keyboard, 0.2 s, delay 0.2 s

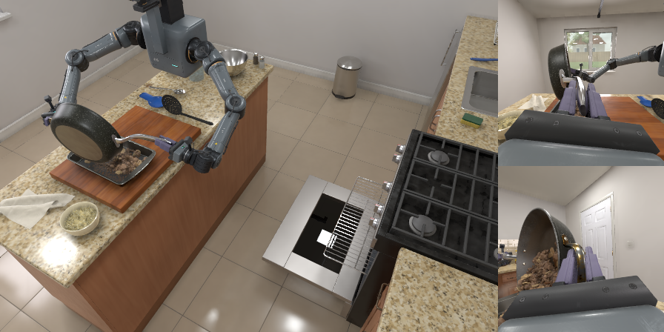R -892 940 1198, 32 -41 -86, -95 -11 -30, 19. L -387 947 1074, -88 -23 42, 38 19 90, 21. Base. Camera 2130, -1 72 70, 100 2 0

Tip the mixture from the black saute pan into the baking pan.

R> a5 r1 s2 k1 j1 x19 L> a4 s2 k1 j1 x20
